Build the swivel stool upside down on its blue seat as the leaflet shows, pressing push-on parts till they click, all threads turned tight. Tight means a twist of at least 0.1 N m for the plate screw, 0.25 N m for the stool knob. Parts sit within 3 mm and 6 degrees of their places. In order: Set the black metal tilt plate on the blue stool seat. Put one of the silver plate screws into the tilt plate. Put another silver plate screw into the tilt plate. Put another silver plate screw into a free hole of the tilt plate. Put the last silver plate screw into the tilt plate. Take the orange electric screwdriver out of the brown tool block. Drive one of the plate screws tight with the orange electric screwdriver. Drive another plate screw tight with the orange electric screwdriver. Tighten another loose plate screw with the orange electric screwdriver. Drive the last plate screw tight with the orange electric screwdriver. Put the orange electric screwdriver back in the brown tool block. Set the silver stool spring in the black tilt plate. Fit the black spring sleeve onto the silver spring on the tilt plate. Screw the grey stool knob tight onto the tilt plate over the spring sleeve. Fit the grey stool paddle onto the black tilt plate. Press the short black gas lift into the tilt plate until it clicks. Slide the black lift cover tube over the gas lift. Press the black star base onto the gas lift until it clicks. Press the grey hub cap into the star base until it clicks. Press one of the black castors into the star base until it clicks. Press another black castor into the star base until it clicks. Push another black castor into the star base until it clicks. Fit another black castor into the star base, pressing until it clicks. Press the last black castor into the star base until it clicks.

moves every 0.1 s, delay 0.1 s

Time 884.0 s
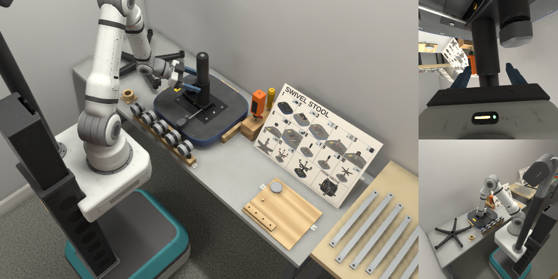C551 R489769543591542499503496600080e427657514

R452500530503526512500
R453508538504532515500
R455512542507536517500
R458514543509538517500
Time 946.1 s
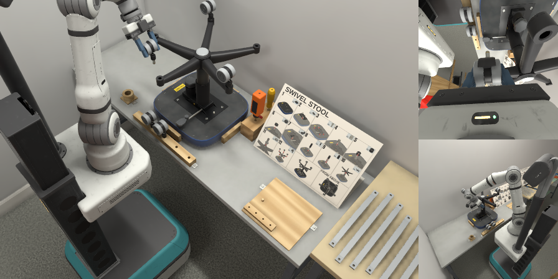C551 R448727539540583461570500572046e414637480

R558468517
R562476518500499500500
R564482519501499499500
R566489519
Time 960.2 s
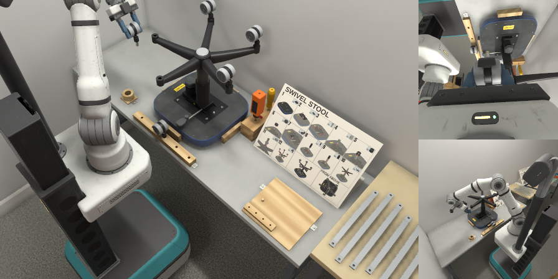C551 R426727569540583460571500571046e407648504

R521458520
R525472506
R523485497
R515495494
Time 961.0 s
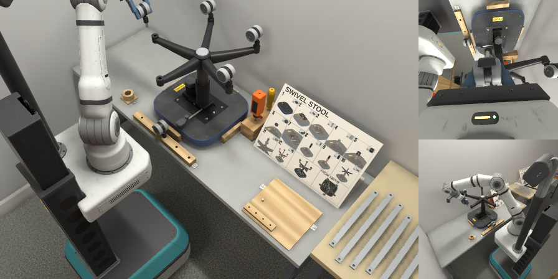C551 R437712573540583461571500571046e412649505

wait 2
R508501492
R516502485
R521503480
R519505482
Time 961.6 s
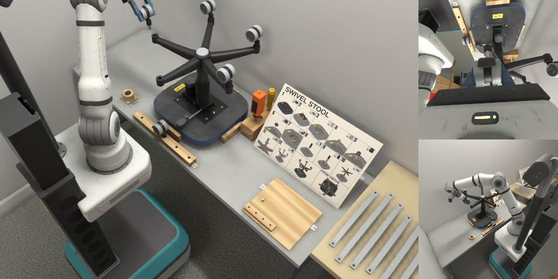C551 R442713569540583461571500571046e413647503

R511505489
R504504496
hold
hold
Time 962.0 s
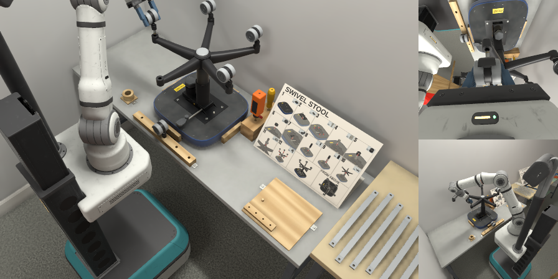C551 R445715566540583461571500571046e414645499

hold
hold
R500502500
R500504500
R500506499
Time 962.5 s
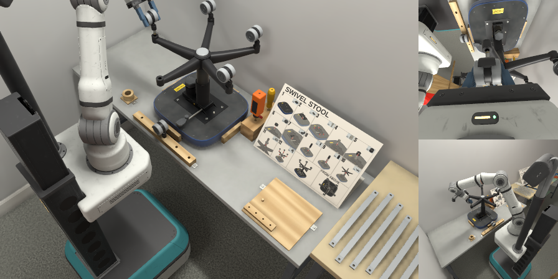C551 R446715566540583461571500571046e414645499

R500506499
R500506500
R500506500
R500506500
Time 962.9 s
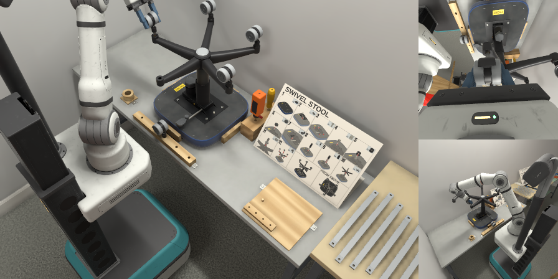C551 R445718566540583461571500571046e414646500

R500506499
R500506499
R500506500
R500506500
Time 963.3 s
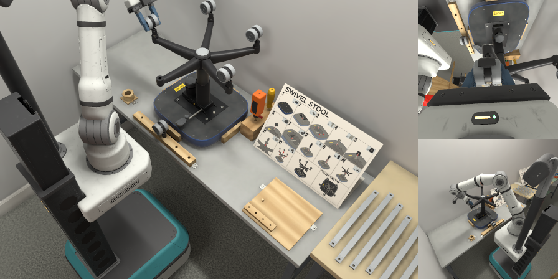C551 R445720566540583461571499571046e415646500

R500506500
R500506499
R500508499
R500510499
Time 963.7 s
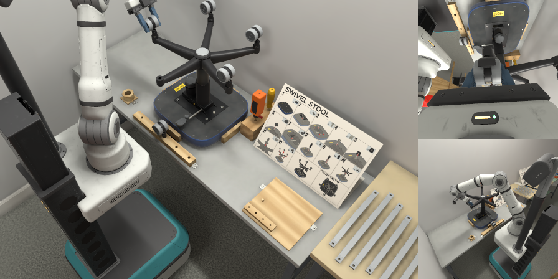C551 R445721566540583461571499571046e415646501

R501512499
R501514499
R500500501
R500500500
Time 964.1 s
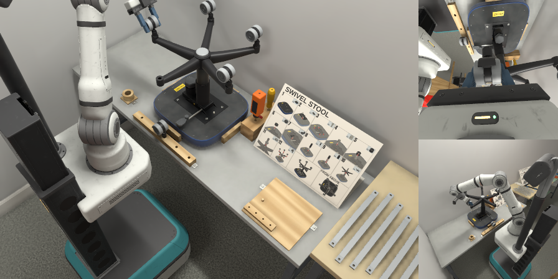C551 R445722566540583461571499571046e415646501

hold
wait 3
R500500500
hold
hold
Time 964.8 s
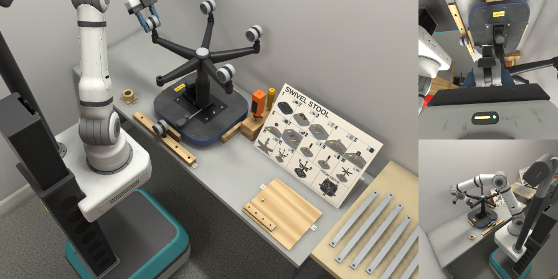C551 R446722566539583461571500571046e415646501

hold
R500500500500500500500
hold
hold
hold
R500500500500500500518
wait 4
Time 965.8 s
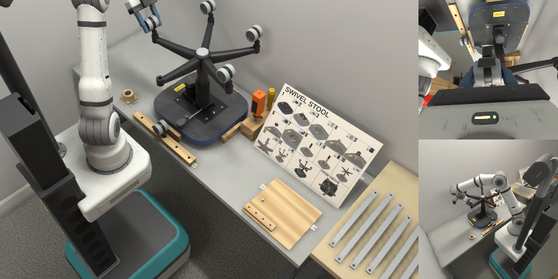C551 R446722566539583461571500571060e415646501

hold
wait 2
R497494503
R493486506
R488476511
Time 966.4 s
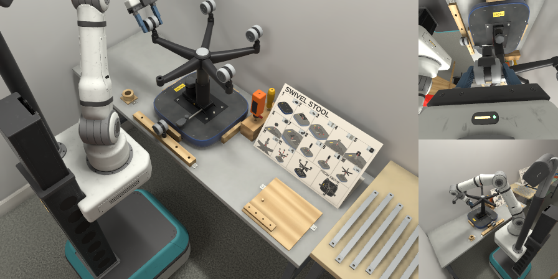C551 R445720567539583461571500571064e415646501

R485470512
R479470507
R473475496
R466487478500500499500
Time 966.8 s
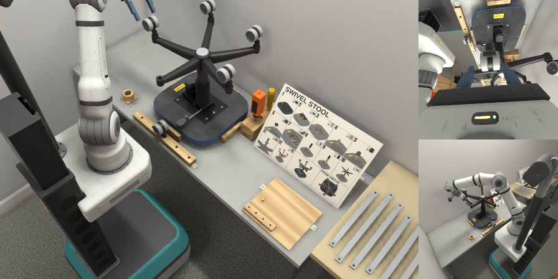C551 R438709570539583461571500571064e412647502

R463500463
R470519455
R483534455
R499548460
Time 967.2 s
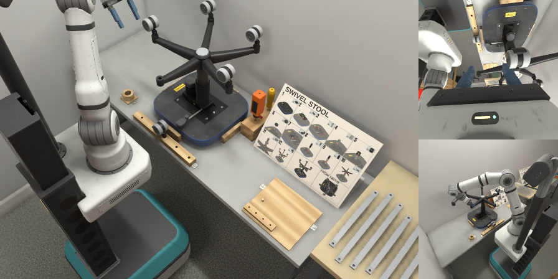C551 R425712556540583461570499571064e408641491

R509554465499500500500
R516558469
R519559471
R520559472
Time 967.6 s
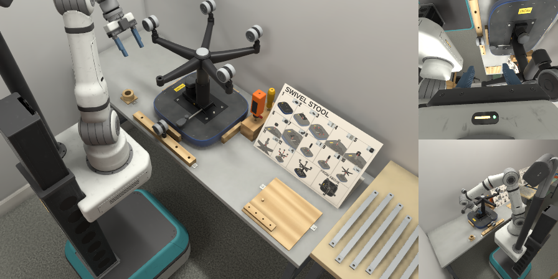C551 R429734542541582460570499571064e408639486

R519558472
R517557470
R515557468499500500500
R513557465
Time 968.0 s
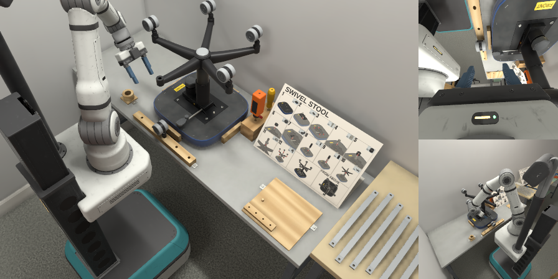C551 R437761529541582460571500571064e412642493

R512556465
R512553465
R513548468
R512538476
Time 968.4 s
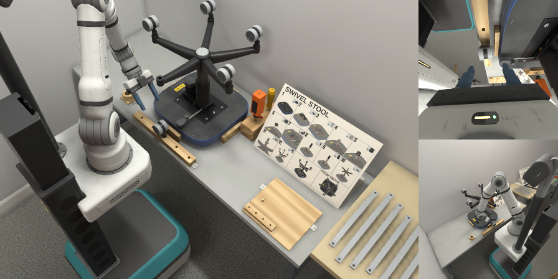C551 R442781516541582459571500571064e414647502

R510527484
R507517491
R505511494
R502505497500500501500
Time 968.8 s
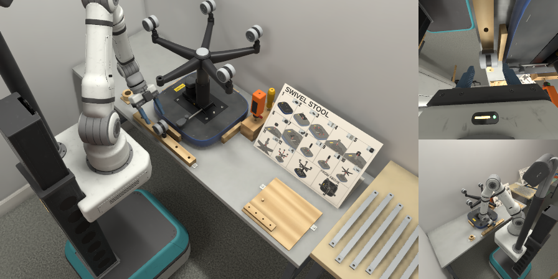C551 R446791510541582459570500571064e418653511

hold
hold
hold
hold
R504506498
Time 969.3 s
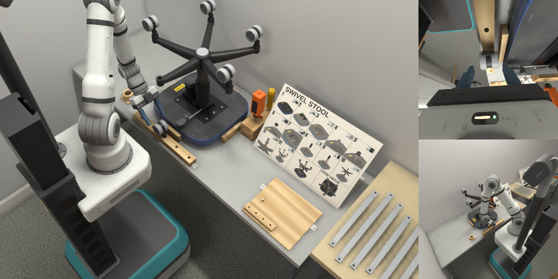C551 R446792510540582459571500571064e419654512

R507513495500501500500
R511522490
R512527486
R511524486
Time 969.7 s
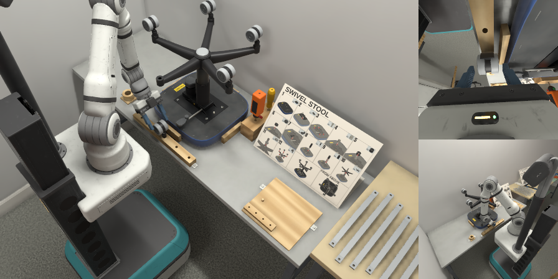C551 R450800506540582459571500570064e424660519

R508517490
R504509496
hold
hold
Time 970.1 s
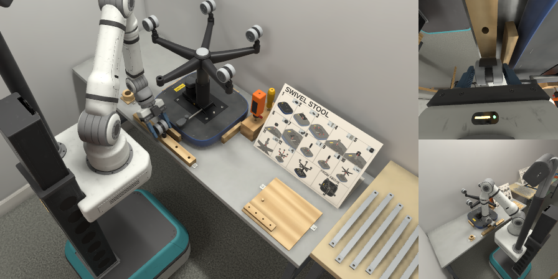C551 R452805504540582459571500570064e427664522

R500499500500500500460
R500499500500500500460
R500499500500500500460
R500500499500500500460
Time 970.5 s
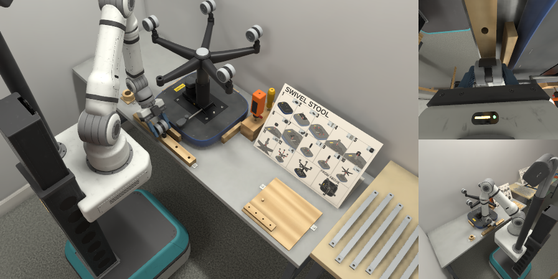C551 R452805504540582459571500570049e427664522

R500500499500500500460
R500500499500501500490
R499500499500501500490
R499500499500500500490
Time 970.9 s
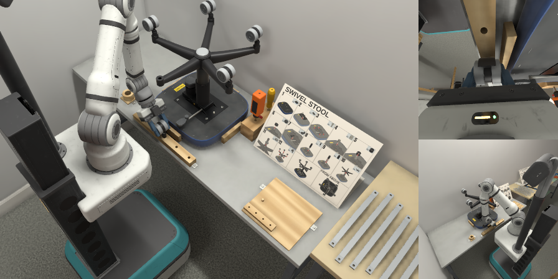C551 R452805504540582459571500570046e427664522

hold
hold
hold
hold
R500485499
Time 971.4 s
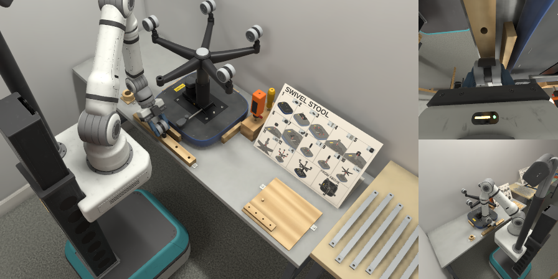C551 R452805504541582460571499570046e427664522

R499469500
R492456503
R484453507
R477448513
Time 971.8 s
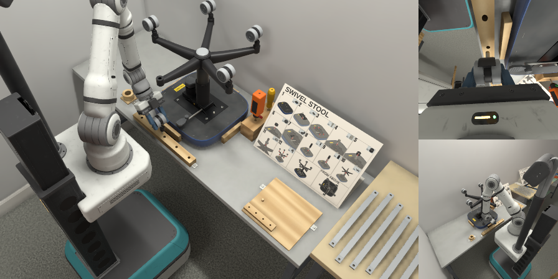C551 R450792505540582460571499570046e424655512

R474444515
R475442517500500500500
R478441519
R483439519500500500500
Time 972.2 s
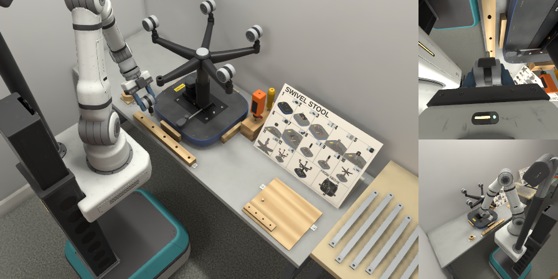C551 R440769511540582460571499570046e414642492

R489436518
R496435516
R503434513500500500500
R508434509
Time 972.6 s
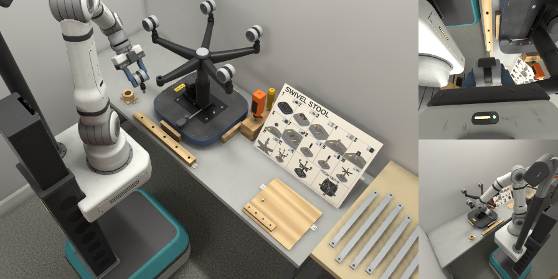C551 R436740518539583461571500571046e411634468

R512435503500499499500
R516440496
R520448491500500499500
R520465488
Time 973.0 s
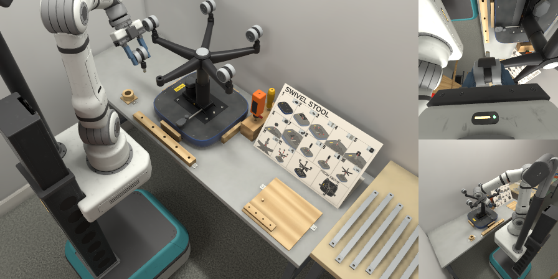C551 R441719517540583461570500571046e411633457

R518482487
R513494489
R509499493
R504501497
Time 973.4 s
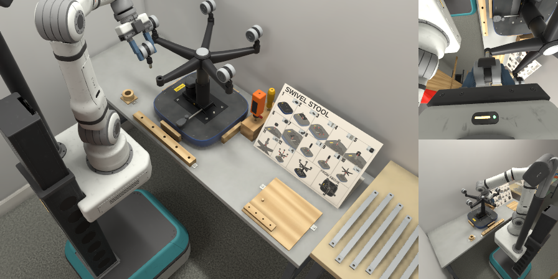C551 R447712512540583461570499571046e410633449

hold
hold
hold
hold
R508500492
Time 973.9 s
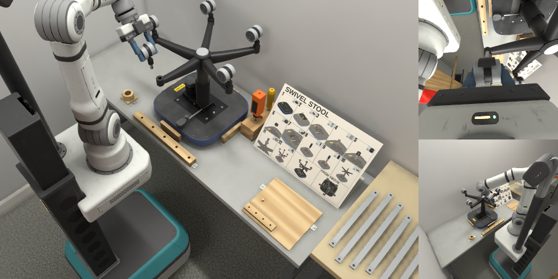C551 R448712512540583461570499571046e410633449

R515502485
R519504480
R517505483
R510505490
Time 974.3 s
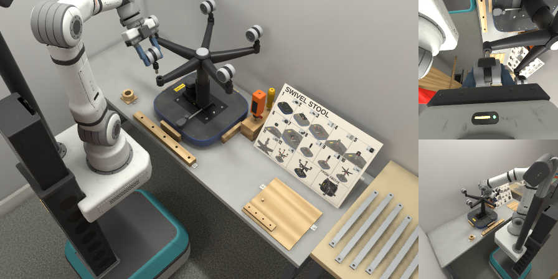C551 R453714506540583461571499571046e409633445

R504503496
hold
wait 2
R500501501
R500504500
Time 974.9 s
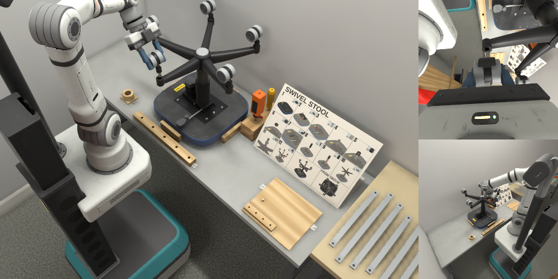C551 R455715504540583461570499571046e409633444

R500506500
R500506500
R499505500
R499505500
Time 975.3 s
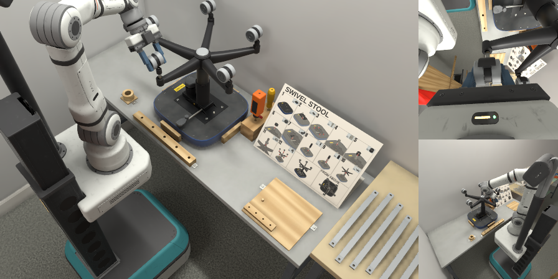C551 R455717504540583461570499571046e409633445

R500506500
R500506500
R500506500
R500506500
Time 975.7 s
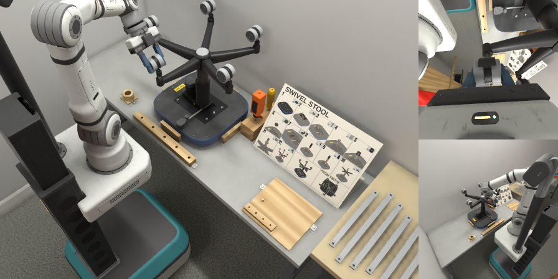C551 R455719504540583461570499571046e409633446

R500506500
R500506500
R500506500
R500506500
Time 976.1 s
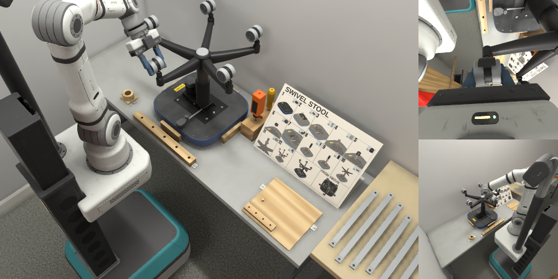C551 R455722504540583461570499571046e410633447

R500508500
R500510500
R501512499
R500500501500500500500
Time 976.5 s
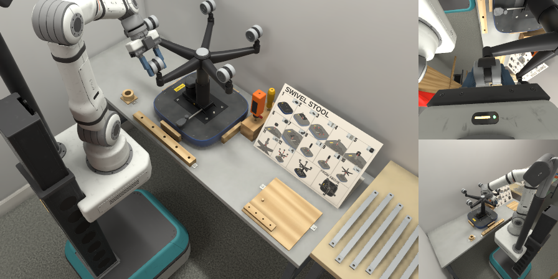C551 R455722504541582461570499571046e410633448

R501500500500500501500
hold
R500500500
hold
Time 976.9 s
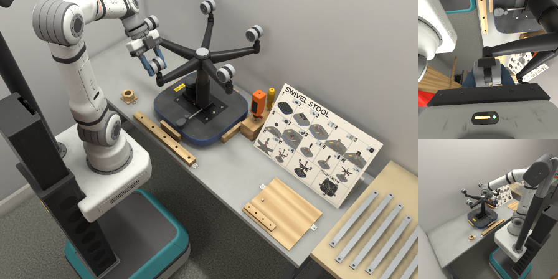C551 R455722504540583461570500571046e410633447

hold
R500500500500500499518
R500501500
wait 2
R500500499500500500500
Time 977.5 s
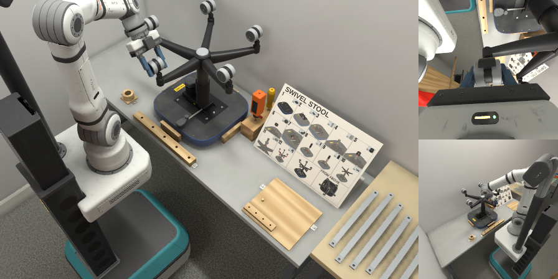C551 R455722505540583461571499571061e410633448

hold
hold
hold
R496492504
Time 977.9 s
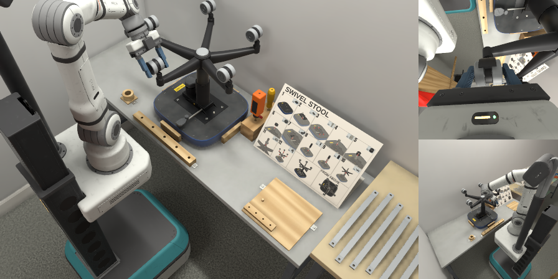C551 R455722504540583461571499571064e410633447

R492483508
R486470515
R483462518
R483456518
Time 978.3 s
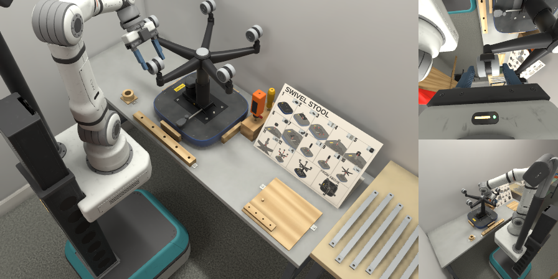C551 R450712509540583461570499571064e410633447

R486457515500500500500
R491465510
R495476505
R498488502
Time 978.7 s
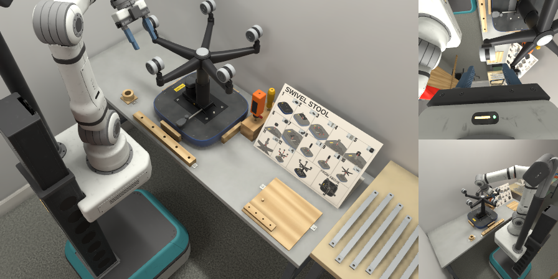C551 R446698513540583461570499571064e410633446

hold
hold
R500500500
hold
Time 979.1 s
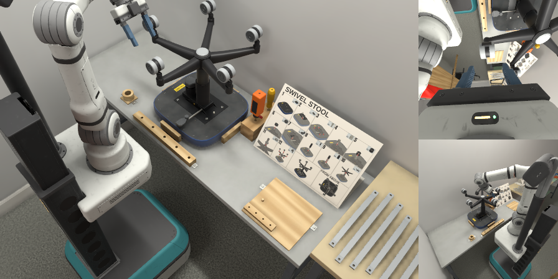C551 R446696514540583461570499571064e410633446

hold
hold
hold
hold
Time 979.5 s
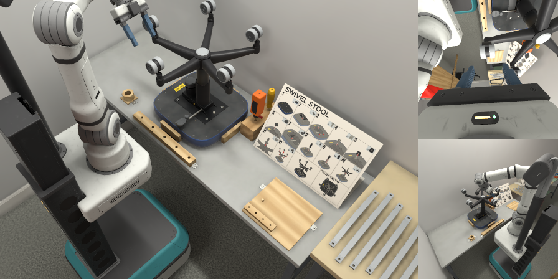C551 R446696514540583461570499571064e410633446

hold
hold
hold
hold
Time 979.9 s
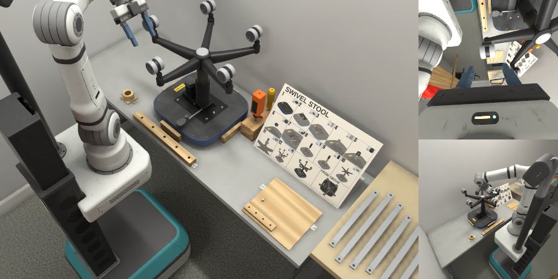C551 R446696514540583461570499571064e410633446

done
